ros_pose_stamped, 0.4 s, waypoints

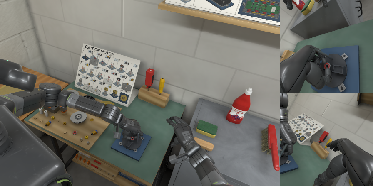R 558 -184 152, 33 56 -76, 49 59 64, 96, tips 15 -12 123, 21 106 124, 4 106 125, -13 107 122, -28 104 102. L 484 -18 34, 4 4 -100, -75 66 -1, 7, tips 18 -31 107, 18 -62 108, 7 -45 63, -10 -42 56, -22 -42 51. Base. Camera -17 -388 868, 63 44 -64, 61 -79 7
right_pose: {position: {x: 0.5579, y: -0.1842, z: 0.1518}, orientation: {x: 0.304, y: 0.888, z: 0.338, w: 0.071}}
right_gripper: {position: 0.0960}
right_thumb: {thumb_x: 0.0149, thumb_y: -0.0121, thumb_z: 0.1231}
right_index: {index_x: 0.0211, index_y: 0.1057, index_z: 0.1242}
right_middle: {middle_x: 0.0040, middle_y: 0.1063, middle_z: 0.1253}
right_ring: {ring_x: -0.0125, ring_y: 0.1067, ring_z: 0.1216}
right_little: {little_x: -0.0281, little_y: 0.1044, little_z: 0.1022}
left_pose: {position: {x: 0.4840, y: -0.0183, z: 0.0341}, orientation: {x: -0.411, y: 0.911, z: 0.007, w: 0.028}}
left_gripper: {position: 0.0074}
left_thumb: {thumb_x: 0.0181, thumb_y: -0.0308, thumb_z: 0.1067}
left_index: {index_x: 0.0182, index_y: -0.0617, index_z: 0.1079}
left_middle: {middle_x: 0.0067, middle_y: -0.0448, middle_z: 0.0629}
left_ring: {ring_x: -0.0100, ring_y: -0.0421, ring_z: 0.0560}
left_little: {little_x: -0.0220, little_y: -0.0422, little_z: 0.0506}
base: {forward: 0.0000, left: 0.0000, turn_left: 0.000}

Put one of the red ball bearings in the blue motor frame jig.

right_pose: {position: {x: 0.5580, y: -0.1841, z: 0.1518}, orientation: {x: 0.304, y: 0.888, z: 0.338, w: 0.071}}
right_thumb: {thumb_x: 0.0149, thumb_y: -0.0120, thumb_z: 0.1231}
right_ring: {ring_x: -0.0126, ring_y: 0.1067, ring_z: 0.1216}
left_pose: {position: {x: 0.4798, y: -0.0144, z: 0.0233}, orientation: {x: -0.406, y: 0.913, z: 0.032, w: -0.034}}
left_gripper: {position: 0.0000}
left_thumb: {thumb_x: 0.0182, thumb_y: -0.0345, thumb_z: 0.1050}
left_index: {index_x: 0.0189, index_y: -0.0572, index_z: 0.1059}
left_ring: {ring_x: -0.0101, ring_y: -0.0423, ring_z: 0.0559}
left_little: {little_x: -0.0215, little_y: -0.0418, little_z: 0.0507}
base: {forward: -0.0001, left: -0.0001, turn_left: 0.000}
